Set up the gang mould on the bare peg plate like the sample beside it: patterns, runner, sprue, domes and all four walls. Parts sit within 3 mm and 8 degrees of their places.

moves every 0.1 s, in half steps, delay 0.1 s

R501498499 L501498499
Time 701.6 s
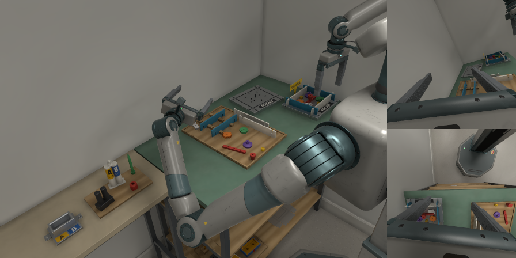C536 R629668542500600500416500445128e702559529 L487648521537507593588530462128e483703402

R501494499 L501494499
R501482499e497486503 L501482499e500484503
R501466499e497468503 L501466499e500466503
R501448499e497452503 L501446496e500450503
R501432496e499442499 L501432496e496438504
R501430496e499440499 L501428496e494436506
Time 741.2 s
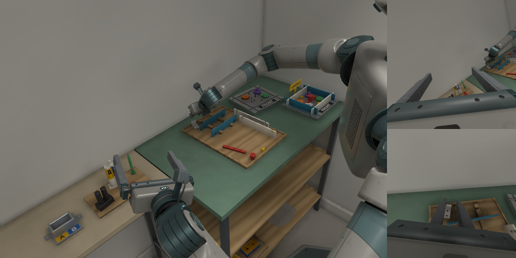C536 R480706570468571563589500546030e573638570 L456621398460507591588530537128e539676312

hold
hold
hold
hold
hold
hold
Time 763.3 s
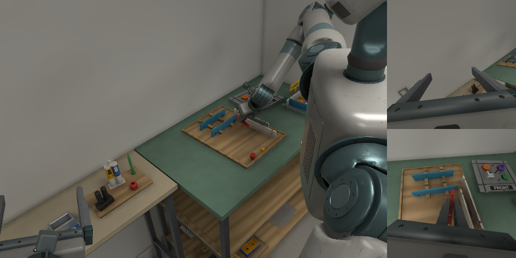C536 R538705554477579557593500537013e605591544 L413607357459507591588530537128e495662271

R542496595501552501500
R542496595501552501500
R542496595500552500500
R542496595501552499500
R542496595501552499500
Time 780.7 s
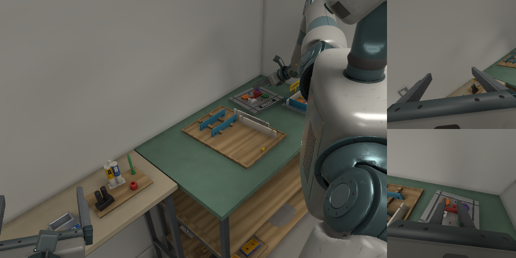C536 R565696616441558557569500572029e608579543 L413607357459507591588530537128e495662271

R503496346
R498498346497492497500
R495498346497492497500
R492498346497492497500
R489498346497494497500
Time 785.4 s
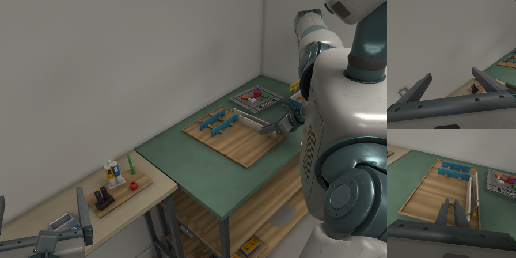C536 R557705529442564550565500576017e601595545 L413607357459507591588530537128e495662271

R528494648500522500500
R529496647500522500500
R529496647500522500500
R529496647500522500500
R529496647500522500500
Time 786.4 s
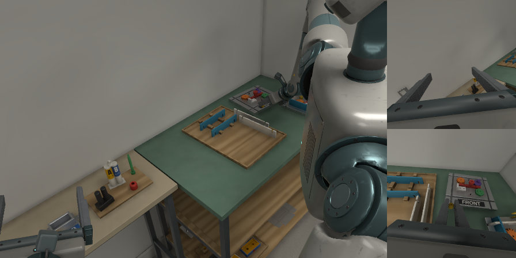C536 R567704586458565564583500555017e610577542 L413607357459507591588530537128e495662271

R529498641501520501500
R526512627500520500500
R522526606501518499500
R515538571
R510542538
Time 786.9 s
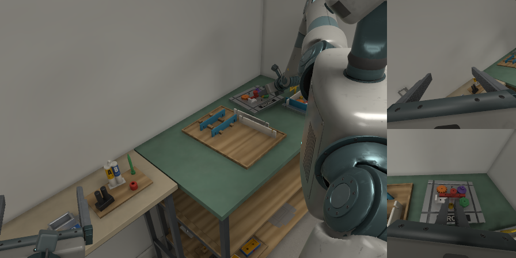C536 R572707612466565568590500544017e608581543 L413607357459507591588530537128e495662271

R506530514
hold
hold
hold
R501498499
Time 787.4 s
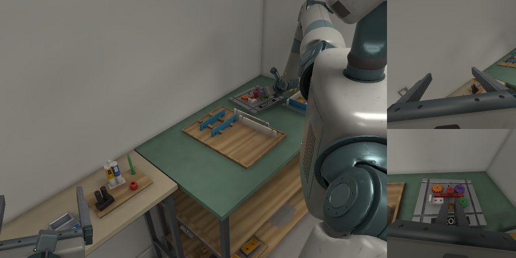C536 R572712615468564569590499543017e604587545 L413607357459507591588530537128e495662271

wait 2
R501502499499500501500
R500504497
R500510497
R500512497
R501516499
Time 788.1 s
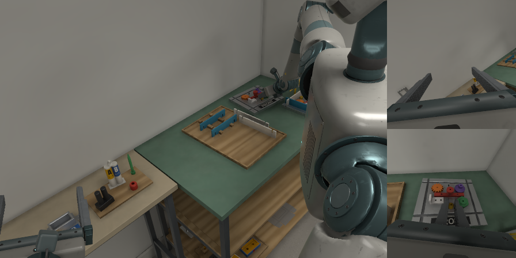C536 R572713615467565569590500543017e604588545 L413607357459507591588530537128e495662271

R501514499
R501510499
hold
hold
hold
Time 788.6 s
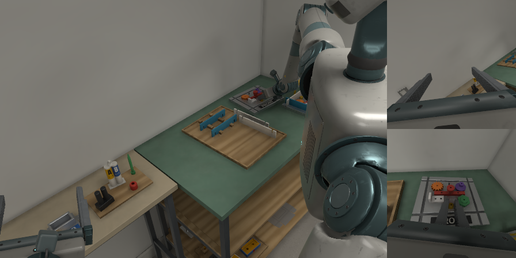C536 R572715615467564569590500543017e602591545 L413607357459507591588530537128e495662271

hold
R501502499500500500510
R501502499500500500509
hold
hold
R503488497
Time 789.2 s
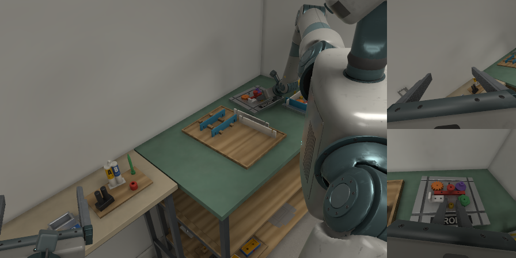C536 R572716616467564569590500543026e602591545 L413607357459507591588530537128e495662271

R503476494
R503458483499500499500
R505440463494500497500
R511436432490498496500
R516448398484498493500
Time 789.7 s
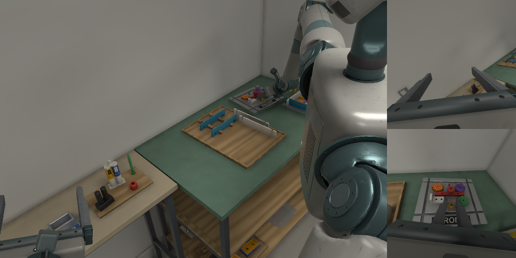C536 R572711614468565569590500543026e605586545 L413607357459507591588530537128e495662271

R519468373480496492503e541424479
R520480357479496490500
R520488351477496489500
R522490350477496489500
R522490350477496489500
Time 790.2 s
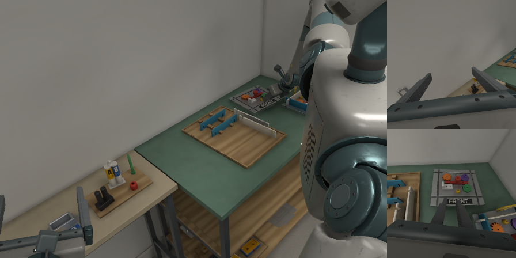C536 R576704591471574560590500544029e612571541 L413607357459507591588530537128e495662271

R522490350477496489500
R523490349477496489500
R523490349477496489500
R525490350476496487500
R523490349476496487500
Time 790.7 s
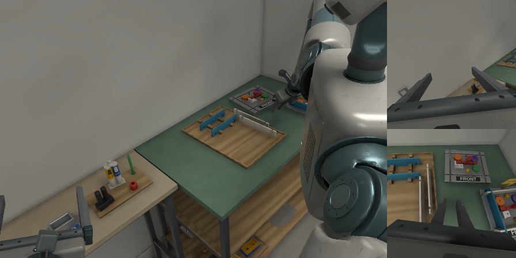C536 R580703562476585548589499546029e612563539 L413607357459507591588530537128e495662271

R523490354477496489500e493482499
R522490361479496490500e496490499
R519490381482498490500e497496500
R515492408486498492500e496500501
R511496438489498494500e496500501
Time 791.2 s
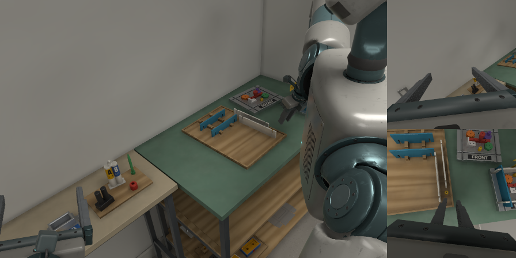C536 R584701535481592534588500548029e611560538 L413607357459507591588530537128e495662271

R507498465e496500501
hold
hold
hold
hold
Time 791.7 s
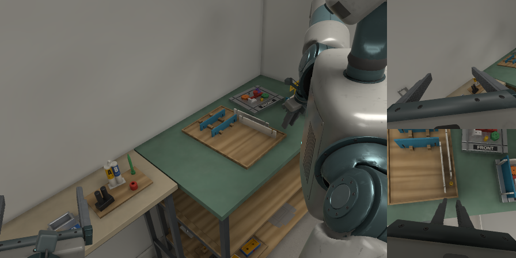C536 R585701527483594530587500549029e611560539 L413607357459507591588530537128e495662271

R501498499 B497497504
B489488517
B479476534
B470465548
B465459556
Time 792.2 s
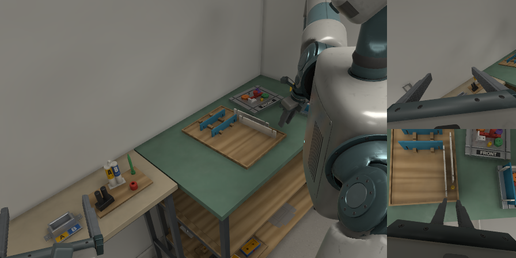C536 R581700531482594529584499555029e608560543 L420608349453507588585529543128e506662270

B464458558
B468462553
B476471541
B486483524
hold
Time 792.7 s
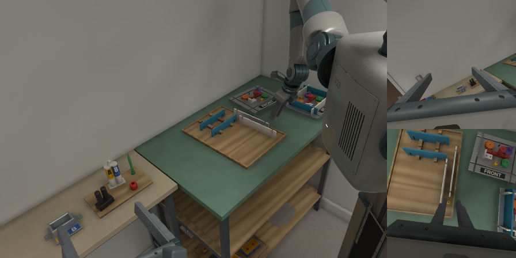C536 R574701547476594524572500569029e596560562 L449606340438507578576530557128e547662275

hold
hold
hold
hold
hold
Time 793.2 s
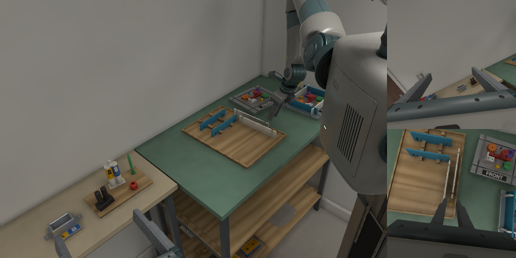C536 R572700545477594525572500569029e594560563 L448607337438507578576530558128e550662275

hold
hold
hold
hold
hold
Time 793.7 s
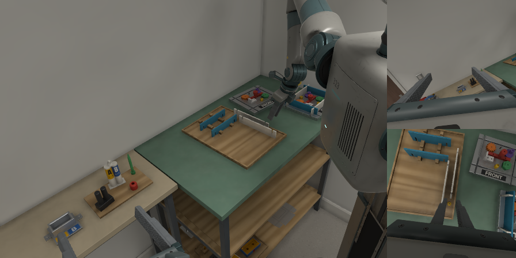C536 R572701546477594525572500569029e594560563 L448607338438507578576530558128e550662276

hold
hold
hold
R497508497500500500496
R496520496
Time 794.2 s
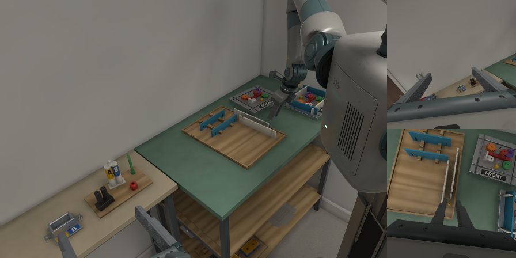C536 R572701546477594524572500569029e594560563 L448607338438507578576530558128e550662276

R496536496
R499548499
R501556499
R501558499
R501558499
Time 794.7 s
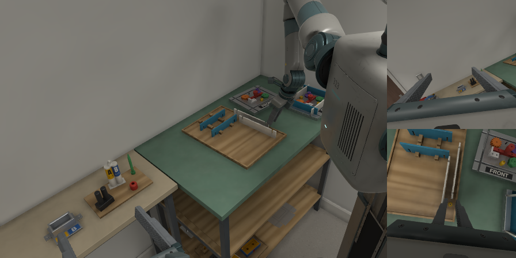C536 R571709546477594524572500569025e592568566 L448607338438507578576530558128e550662276

R501556499501500501500
R501546499
R501534499
hold
hold
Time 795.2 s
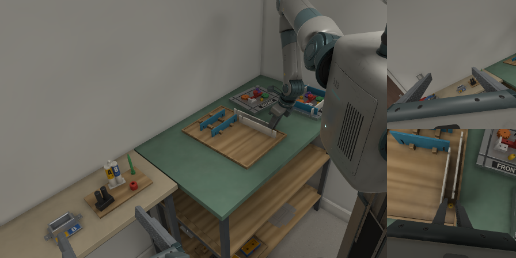C536 R571718546476594525572500569025e588579567 L448607338438507578576530558128e550662276

hold
R503500500500500500488
hold
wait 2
R501496499500500500494
R501484499
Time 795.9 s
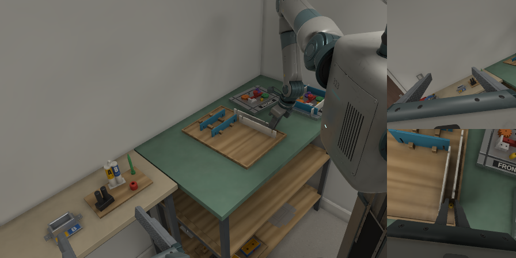C536 R571719546476594525572500569017e588580567 L448607338438507578576530558128e550662276

R503464500
R501432510500502500500
R499408527500504500500
R492408562500506500500
R485426595499510501500e538392470
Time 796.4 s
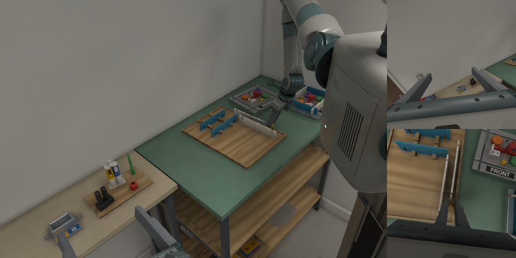C536 R571709548477594525573500568017e590571566 L448607338438507578576530558128e550662276

R481454625500512500500
R478476642500514500500
R477488651501516501500
R478494653501516501500
R478494653501516501500
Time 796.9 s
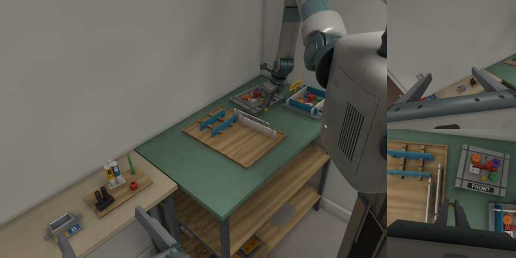C536 R567702573479594526578500562017e595555562 L448607338438507578576530558128e550662276

R478496653501516501500
R478496653501516501500
R478496653501516501500
R477496651500516500500
R477496651501516499500
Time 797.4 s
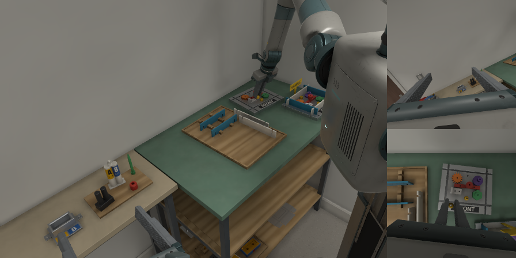C536 R562702603482594528585501553017e591557563 L448607338438507578576530558128e550662276

R478498650503516500500
R478504644503516500500
R484524622501512501500
R489546593501510501500
R495556557
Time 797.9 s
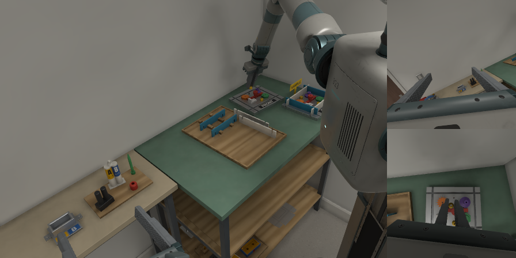C536 R558704631485594530589500545017e582567565 L448607338438507578576530558128e550662276

R499554530
R501536510
R501518501
hold
hold
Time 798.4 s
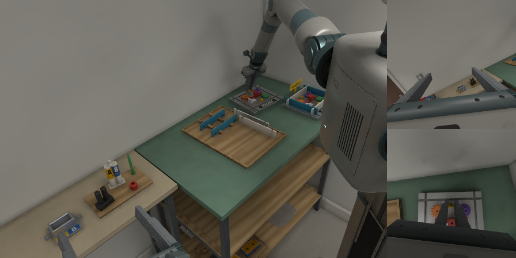C536 R557713636485594531590500543017e581580567 L448607338438507578576530558128e550662275

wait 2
R504502499
R507504499501500499500
R507510499
R504512499
R503516497
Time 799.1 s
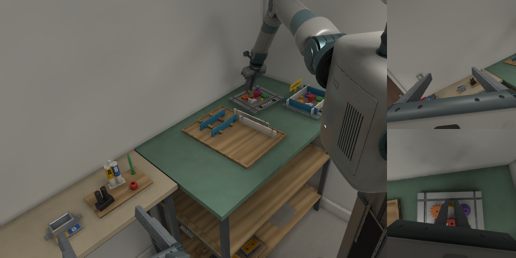C536 R557714636485594531590500543017e580581567 L448607338438507578576530558128e550662275

R503516497
hold
R503506500
hold
hold
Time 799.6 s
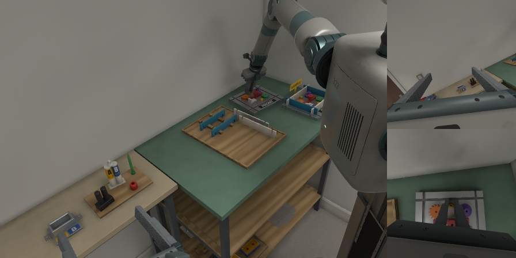C536 R557716636486594531590499543017e580583567 L448607338438507578576530558128e550662276

hold
hold
R503500497500500500510
R503500497500500500508
hold
hold
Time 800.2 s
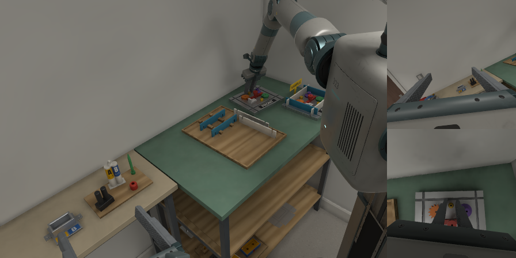C536 R557717636486594531590499543025e580584567 L448607338438507578576530558128e550662276

R503486497
R503472497
R500450486503498503500
R496428465509494506500
R493426436513492507492
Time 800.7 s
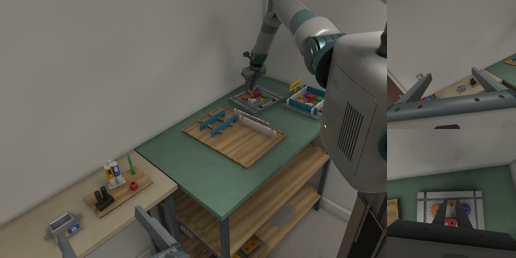C536 R557713635485594532590500543025e580581567 L448607338438507578576530558128e550662275

R491442412518488510500
R490466394520486511500
R485484378523482514500e564468493
R481492366526480517500e555486495
R477494356527480518500e540506500
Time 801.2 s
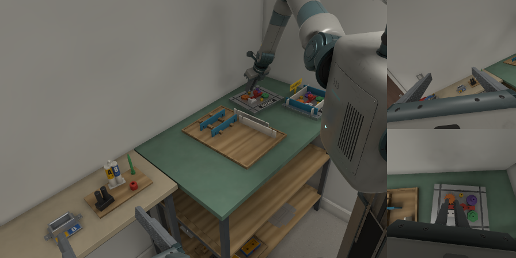C536 R555704618476588542586499551017e590566565 L448607338438507578576530558128e550662275

R472494352527478521500
R472492349528478522500
R472492349527478524500
R472494352527480524500
R475496363524482524500
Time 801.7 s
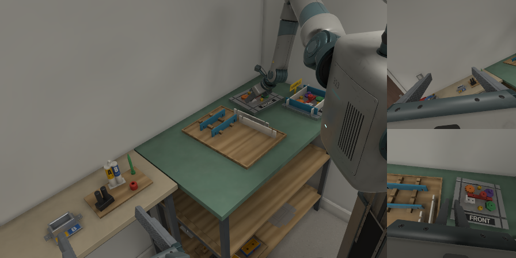C536 R550704589458574552578499563017e595570566 L448607338438507578576530558128e550662276

R482508395518486518500
R491520432511490511500
R497522466
hold
hold
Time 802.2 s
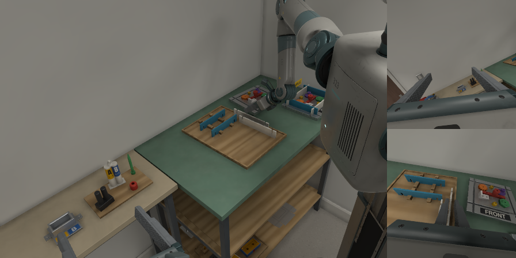C536 R547706573447565555573500569017e588584568 L448607338438507578576530558128e550662276

hold
hold
R501506499
R501514499
R501526499
R501532499
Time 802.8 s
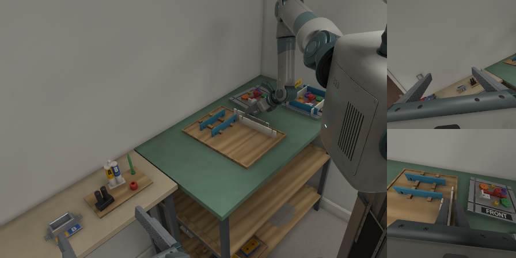C536 R547708572447564555572500569017e587586568 L448607338438507578576530558128e550662276

R501530499
R501522499
R501514499
hold
hold
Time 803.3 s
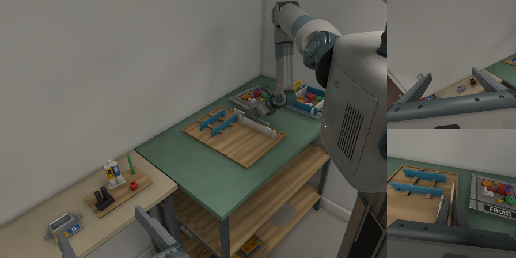C536 R547713572447564555572500569017e584591568 L448607338438507578576530558128e550662276

R501498499500500500483
hold
hold
hold
R501496499
R501482499
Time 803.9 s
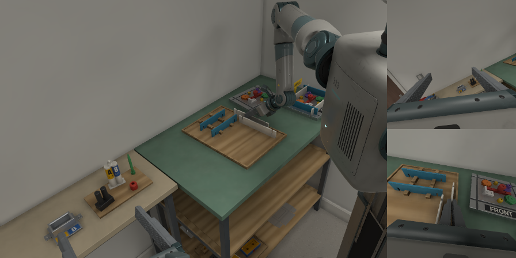C536 R546713572447565555572500569005e584592568 L448607338438507578576530558128e550662276

R503464500501502501500
R509434506501508501500
R516412513501518501500
R523414522499530501500e542426494
R528434528499540501500e534450494
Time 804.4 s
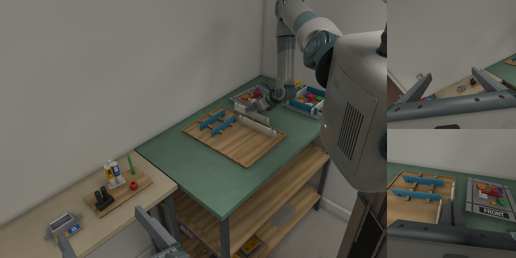C536 R548704574450564559576500565005e587585568 L448607338438507578576530558128e550662276

R533462535500548500500e524474498
R536480538500550500500
R537492539500552500500
R537496539500552500500
R537498539500554500500
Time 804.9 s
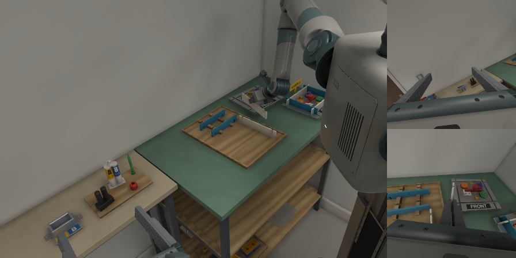C536 R553698581471565571592500538005e592578567 L448607338438507578576530558128e550662276

R537498539500554500500
R536498538500554500500
R537496539503552500500
R537496539501552499500
R537496539500552500500
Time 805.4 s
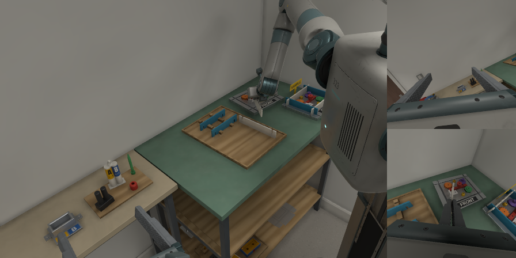C536 R560698589498564577600500503005e591580567 L448607338438507578576530558128e550662276

R537498539500554500500
R536498538500554500500
R536498538500552500500
R536496538500552500500
R536496538501552501500
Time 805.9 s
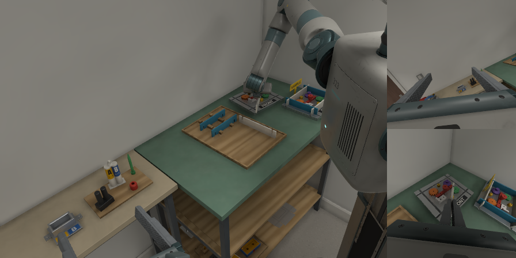C536 R567698597525564572595500468005e590581568 L448607338438507578576530558128e550662276

R536496538501552501500
R536498538500552500500
R536498538500552500500
R536500538500552500500
R534506537501550501500
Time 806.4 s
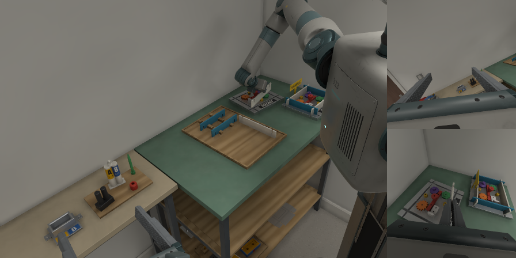C536 R574698605548564559578500437005e589583568 L448607338438507578576530558128e550662276

R530526532501544501500
R524546524500536500500
R517556517500524500500
R510554507
R504536501
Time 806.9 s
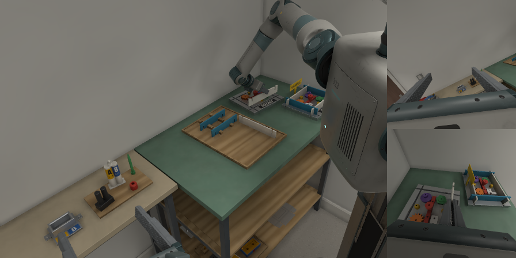C536 R578705611562564545559499419005e583590568 L448607338438507578576530558128e550662275

hold
hold
hold
hold
hold
R503506500
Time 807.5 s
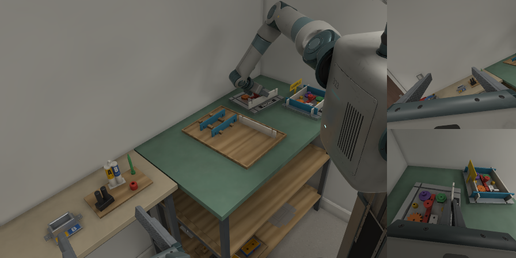C536 R579708611562564544558500419005e580593568 L448607338438507578576530558128e550662275

R503512500
R504514501
R509512503
R510510504
R513506507
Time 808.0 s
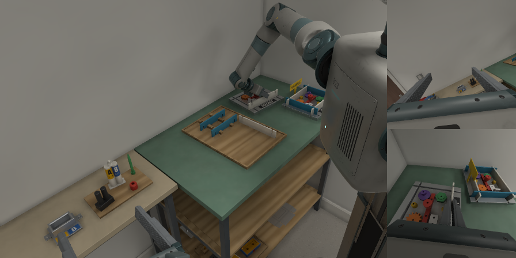C536 R579711612563564544558500419005e579595567 L448607338438507578576530558128e550662275

R511506506
R511504506
R509504503
hold
hold
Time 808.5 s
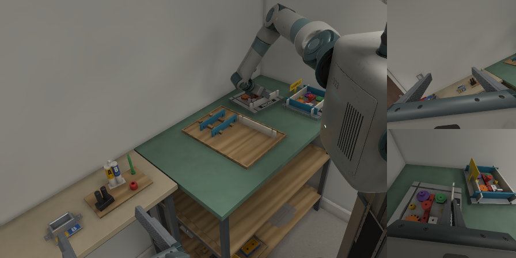C536 R581712613562564544558500418005e579595567 L448607338438507578576530558128e550662275

hold
hold
R503500500500500500510
R503500500500500500509
hold
hold
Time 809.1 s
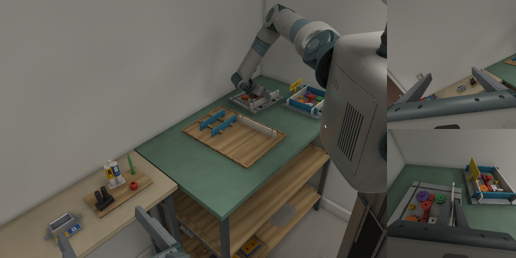C536 R581713613562564544558500418014e579595567 L448607338438507578576530558128e550662275

R501488496
R501474496
R501448496
R499418496499496501500
R496408490499486501500e559436502
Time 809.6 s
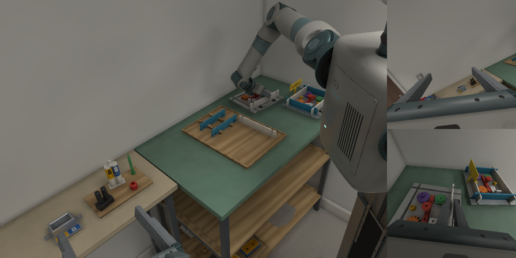C536 R581710613562564544558500419014e580593568 L448607338438507578576530558128e550662275

R487420482497472506500
R481446473494460506500
R479470470493454507500
R474486469493450507503
R473494468493450507500
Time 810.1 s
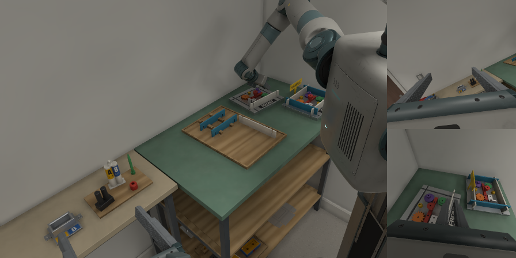C536 R578696610552567553572500430014e592581568 L449607338438507578576530558128e550662275

R473498465492450506500
R476498462492450506500
R476498459490450504500
R476498453490450504500
R476498451490448504500e527474493
